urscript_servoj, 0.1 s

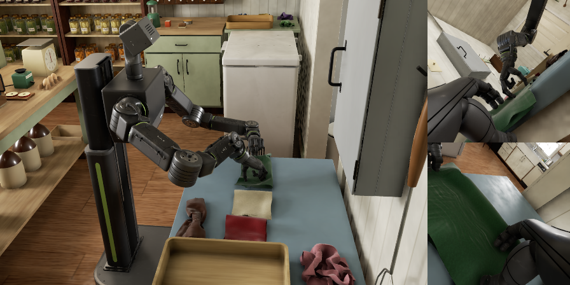R joints 72 40 -92 111 38 -64 66, 516 -83 773, 0 -1 -100, 96 28 0, 46, tips 13 10 104, 20 68 105, 5 69 105, -8 34 55, -18 33 50. L joints 22 30 -23 73 126 -69 -94, 510 118 758, 14 -77 -62, -11 61 -79, 45, tips 13 -10 104, 20 -68 105, 6 -68 105, -8 -34 55, -18 -33 50. Torso joints 617. Base. Camera 561 -1469 1675, -13 87 -47, 99 13 -3
servoj([1.2523, 0.7034, -1.6007, 1.9393, 0.6685, -1.1248, 1.1515]) # right
rq_move(109) # right
set_thumb([0.013, 0.010, 0.104]) # right
set_index([0.020, 0.068, 0.105]) # right
set_middle([0.005, 0.069, 0.105]) # right
set_ring([-0.008, 0.034, 0.055]) # right
set_little([-0.018, 0.033, 0.050]) # right
servoj([0.3924, 0.5200, -0.4097, 1.2798, 2.1904, -1.2019, -1.6398]) # left
rq_move(112) # left
set_thumb([0.013, -0.010, 0.104]) # left
set_index([0.020, -0.068, 0.105]) # left
set_middle([0.006, -0.068, 0.105]) # left
set_ring([-0.008, -0.034, 0.055]) # left
set_little([-0.018, -0.033, 0.050]) # left
set_torso([0.617])
set_base([0.000, 0.000, 0.0000])

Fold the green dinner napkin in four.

servoj([1.2518, 0.7029, -1.6010, 1.9374, 0.6692, -1.1241, 1.1510]) # right
rq_move(107) # right
set_thumb([0.012, 0.010, 0.104]) # right
set_index([0.020, 0.069, 0.105]) # right
set_middle([0.004, 0.070, 0.105]) # right
set_little([-0.018, 0.033, 0.049]) # right
servoj([0.3911, 0.5060, -0.4180, 1.2908, 2.1774, -1.1820, -1.6329]) # left
set_thumb([0.012, -0.010, 0.104]) # left
set_little([-0.018, -0.033, 0.049]) # left
